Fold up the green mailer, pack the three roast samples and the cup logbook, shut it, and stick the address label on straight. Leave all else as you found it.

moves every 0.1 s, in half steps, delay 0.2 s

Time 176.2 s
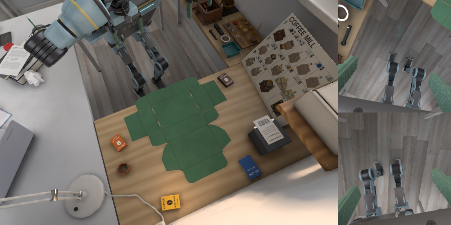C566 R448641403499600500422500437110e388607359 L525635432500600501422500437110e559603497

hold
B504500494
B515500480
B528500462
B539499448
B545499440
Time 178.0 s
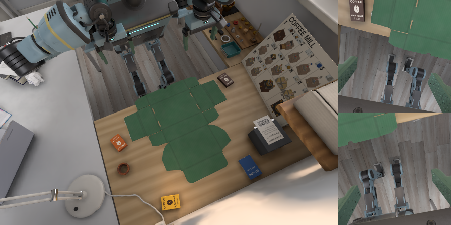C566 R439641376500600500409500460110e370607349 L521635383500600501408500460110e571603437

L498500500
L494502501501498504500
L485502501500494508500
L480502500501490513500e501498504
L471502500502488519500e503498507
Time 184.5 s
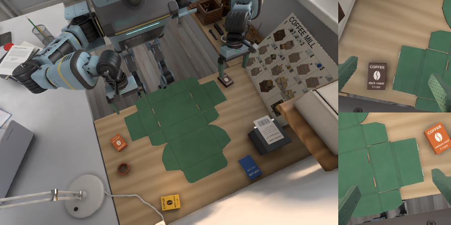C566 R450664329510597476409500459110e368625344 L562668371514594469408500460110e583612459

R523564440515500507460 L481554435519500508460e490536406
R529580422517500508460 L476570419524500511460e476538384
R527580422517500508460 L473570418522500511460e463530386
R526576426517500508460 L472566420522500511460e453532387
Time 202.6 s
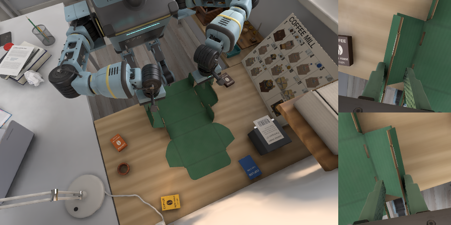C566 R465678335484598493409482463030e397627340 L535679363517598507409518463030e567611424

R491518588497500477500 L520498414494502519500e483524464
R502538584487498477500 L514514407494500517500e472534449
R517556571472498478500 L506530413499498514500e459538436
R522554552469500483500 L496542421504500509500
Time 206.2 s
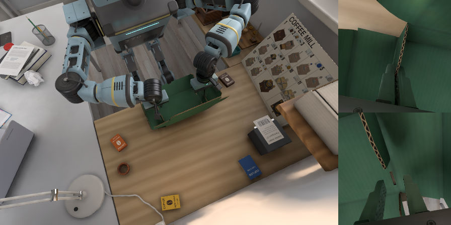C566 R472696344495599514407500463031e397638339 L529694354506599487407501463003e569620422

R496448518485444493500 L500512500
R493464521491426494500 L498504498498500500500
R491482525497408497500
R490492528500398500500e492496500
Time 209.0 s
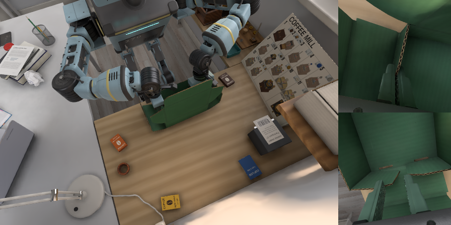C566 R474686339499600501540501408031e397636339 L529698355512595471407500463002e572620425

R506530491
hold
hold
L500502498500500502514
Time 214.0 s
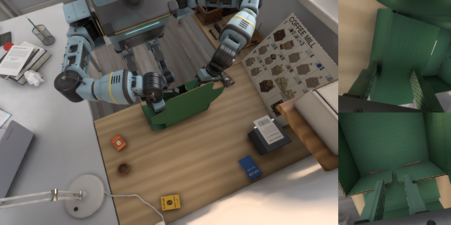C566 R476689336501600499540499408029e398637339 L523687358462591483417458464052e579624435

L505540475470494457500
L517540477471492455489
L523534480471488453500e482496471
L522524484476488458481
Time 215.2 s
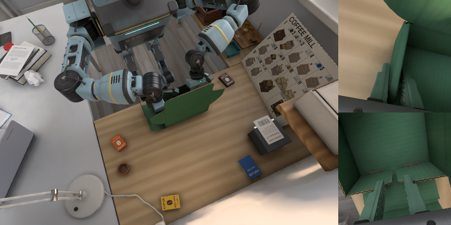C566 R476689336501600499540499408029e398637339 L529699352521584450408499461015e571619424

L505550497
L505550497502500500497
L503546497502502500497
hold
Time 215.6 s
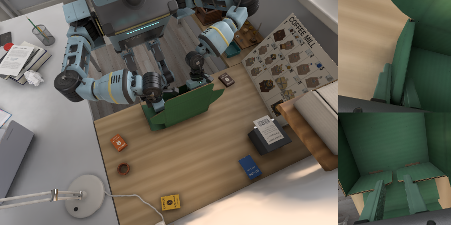C566 R476689336501600499540499408029e398637339 L530702352522584450409500460011e571621424

hold
R494480511513516499500 L503530497498500502495e501514496
R483442521522536494531 L503520497e500508498
R472424514529550490500
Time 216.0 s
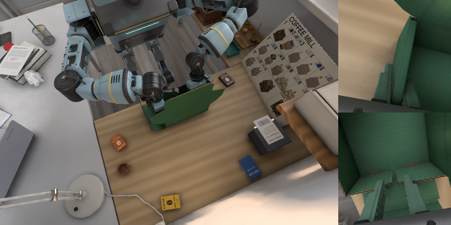C566 R476689336501600499540499408029e398637339 L530702352522585452408500460010e571621423

R462430504534556487500 L503518497
R449450491538566484500e411504503
R441464481543572483500e398514509
R438470474545576483500e394518516
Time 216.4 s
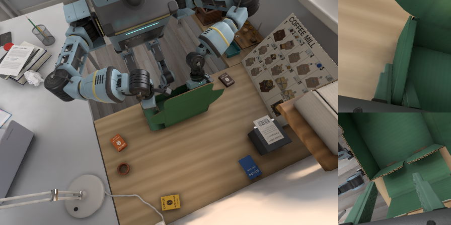C566 R470675339510598517508516402060e389635339 L530702352520585452408500460010e571621424

R441476471543574483500e395520524
R449494471538568484500
R455520470535560487500
R466548468531552488500
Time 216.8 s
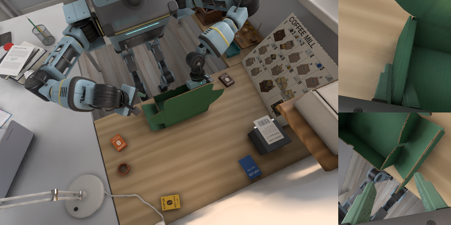C566 R457668335537587533461547421060e366638343 L529702352520585452408500461009e571620424

R472568467527546489500
R474582468524542491500
R478582471520538492500
R488552481513524495500
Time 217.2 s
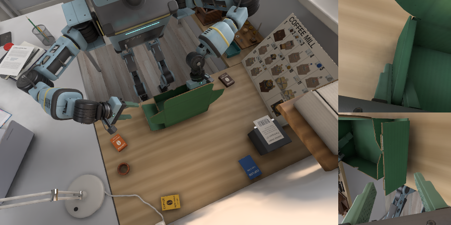C566 R449677329559574532440566455060e350646349 L529702352520585452408500461009e571620424

R498518491
R501502496
hold
hold
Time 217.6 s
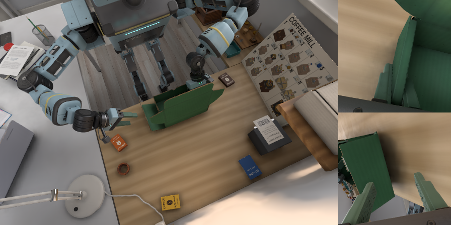C566 R445687325567568528437573474060e345651353 L529702352520585452408500461009e571620424

hold
R502502498
Re503490497
R503504497
R501502496
hold
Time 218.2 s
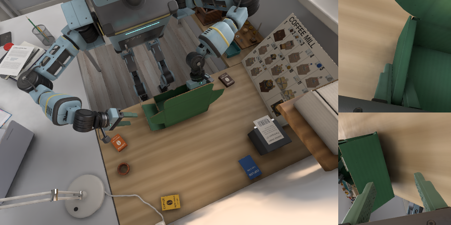C566 R445688325567569528437573474060e345650353 L529702352520585452408500461009e571620424

hold
R525508509500500502500
R549516521499500504500
R558520525499500504500
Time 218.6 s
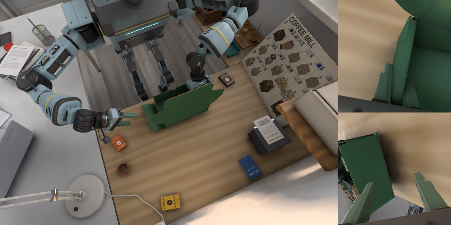C566 R446688325567569528436573474060e345650353 L529702352520585452408500461009e571620424

R557518522499500504500
R557516522497500503500
R555514522496500507497
R547500518491500521500
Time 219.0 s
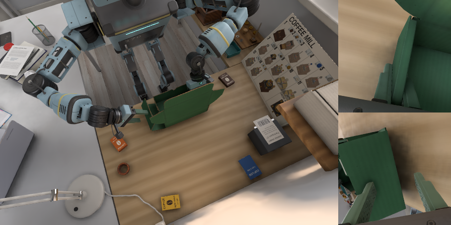C566 R458691330565571527434570473060e352651349 L529702352520585452408500461009e571620424

R541486517487500534495e568452470
R542478515484500535500e576444471
R546478516487500530500e576452478
R549484519491500521500e575466483
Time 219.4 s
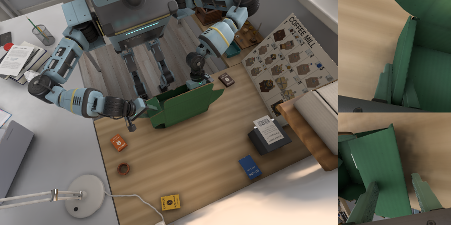C566 R468690334551583521423556468052e363647344 L529702352520585452408500461009e571620424

R551490519495500513500e568478488
R534498513496500507500e540486494
Re513494499
hold
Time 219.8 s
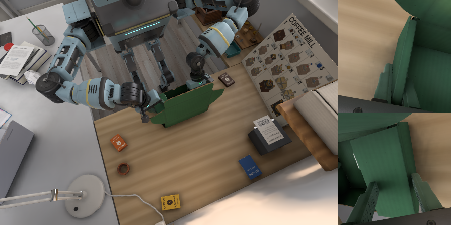C566 R478687338539591516416542465052e379639340 L530702352520585452408500461009e571620424

hold
R512514490483502502503
R524528485462504506500
R521536478449504509500
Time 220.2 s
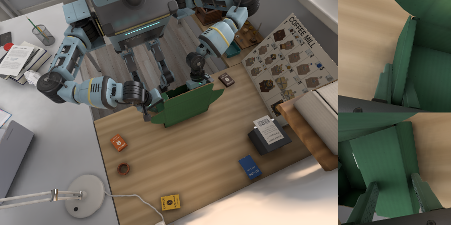C566 R478687338538591514416541465053e381638339 L529702352520586452408500461009e571620424

R510540473447506509489
R502542470447510509500 L503518495496500499500
R497532469449512509475
R495524474459512512500
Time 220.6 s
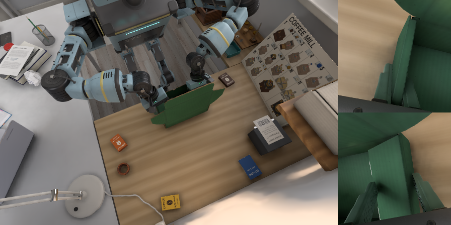C566 R481694334531592478412520457048e387635339 L530702352521586453408500460009e571620423

R496520481471512510490
R491518484486508507490
R491518486495504503490e502498500
R491518486500502502490e496502499
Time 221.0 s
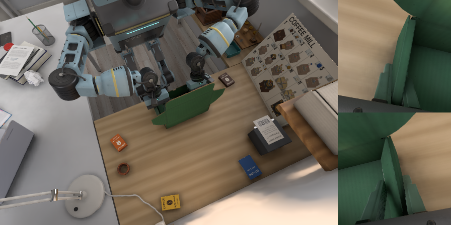C566 R480697330521585451408501461024e394633339 L530702352521586453409500459009e570620423

R494518489500502502489e496504499 L501518496
R496526491
R498538491
R500550492
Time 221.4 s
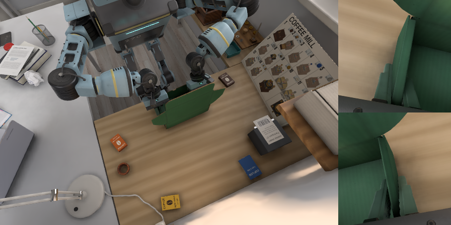C566 R479698330522584451408501461013e394633339 L530702352521586453409500459009e570620423

R499554494
R499550494
hold
hold
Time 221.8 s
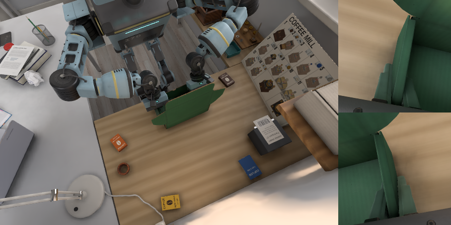C566 R478701329521584451408501461011e394635339 L530702352521586453409500459009e570620423

hold
R502536492498500500490 L501516494
R502522492 L504510491496504499500
R500506492 L505504485496506499500
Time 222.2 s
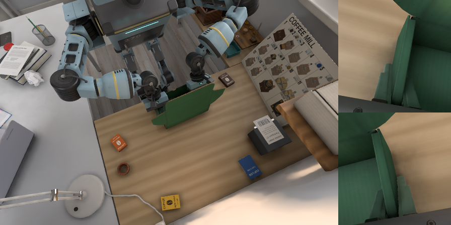C566 R478702329520585452408501462010e394635339 L530702352521586453409500459009e570620423

R487502485 L492504480
R470502479496498499500e465494499 L474504480
R458504477 L459504483496500501500
R460504479498496500527 L460504485498498502527e474500470
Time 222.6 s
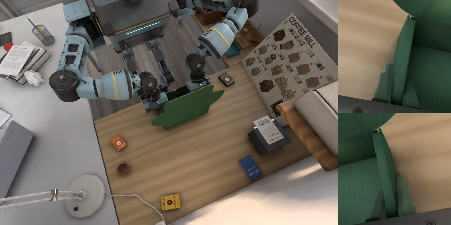C566 R477702328520585452408501462009e393635339 L529702350521585452408501461009e570620422

R475500482 L476502489e483496482
R489492494 L490494498
R494460509507500504500 L495460513507502506500
R489426520515500507500 L495422525517502508500
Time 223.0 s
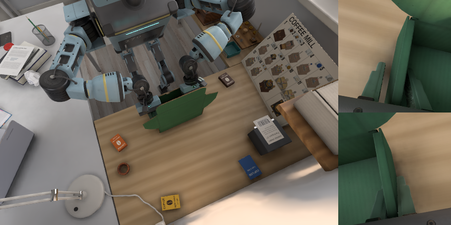C566 R470702325521585452408500460009e385634339 L522702347521585452408500460036e565620417

R479414520517500508500 L505410532517500508500
R467426509515500507540e469456512 L529424535511500504540e534484552
R448446487507500504540e442470514 L566450535498500500540
R428466464500500500540e419492517 L599472534489500496540e570534593
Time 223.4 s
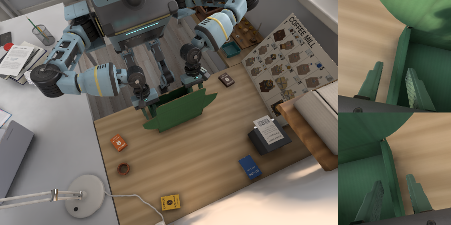C566 R467687328517590461408500460043e382627340 L522687352517590460408500460036e567613423

R413482448493500496539e403508522 L613484526483500492533
R413488438489500496500e406510527 L612488512483500492500
R429494431491500496500 L599492485485500493500
R453496424493500496500 L587494455489498494500
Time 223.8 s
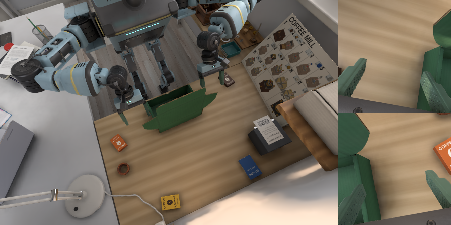C566 R451680320518589459408500460100e366624344 L544680359520586453408499461089e580618441

R483502419 L575500426495498497500
R507502411496500499500 L564500403
R531504404e547504480 L557500389498500500500e472504429
R546504401e571498474 L550502392e465502423
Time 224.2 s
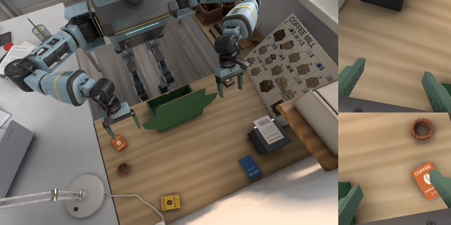C566 R443679303520587455409500460103e356627348 L561679347522582447408500460089e583622446

R554504401e581502475 L529500433
R552506409e587510478 L509500475
R534502446
R514500483
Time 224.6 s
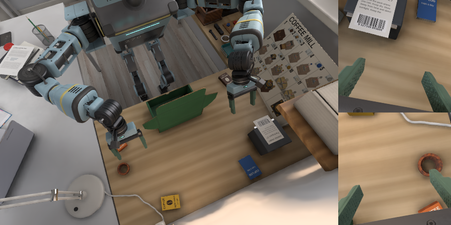C566 R452680282520587455409500460103e370628343 L570680329522582447408500460089e578623433

hold
hold
hold
hold
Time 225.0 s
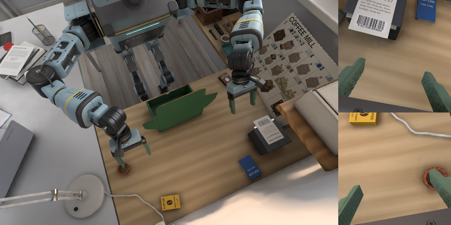C566 R455680277520587454409500460103e377629341 L570680329523582447408500460089e577623433

L500500502
R500500502
hold
hold
hold
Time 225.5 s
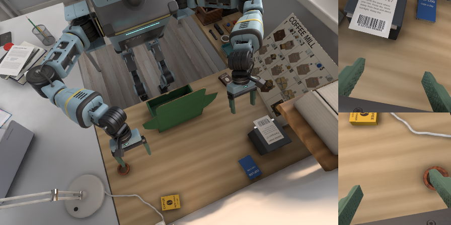C566 R455680277520587454409500460103e377629341 L570680330523582447408500460089e578623433

B504500500
B515498500
B531497500
B545496501
B553495501
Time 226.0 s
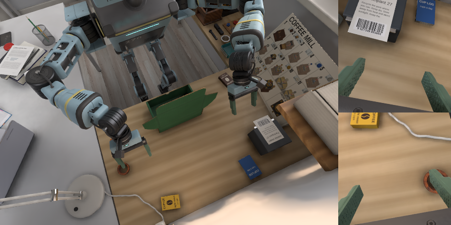C566 R456680274520586454409500460103e377629339 L571679326523581447408500460089e578623431

B553495501
B546496500
B534497500
B518498500
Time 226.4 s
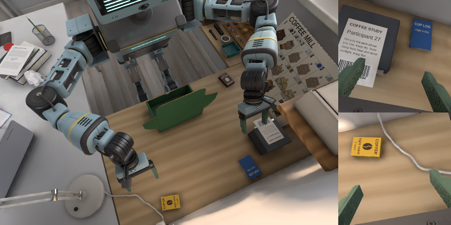C566 R464681252520587455409500459103e384629318 L578680305523582447408500460089e585623411

hold
hold
hold
hold
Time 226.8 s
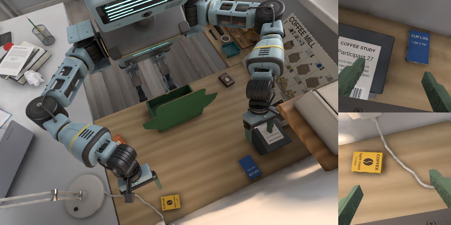C566 R466681246520587455409500459103e387629309 L580680298523582447408500460089e588623401

hold
hold
hold
hold
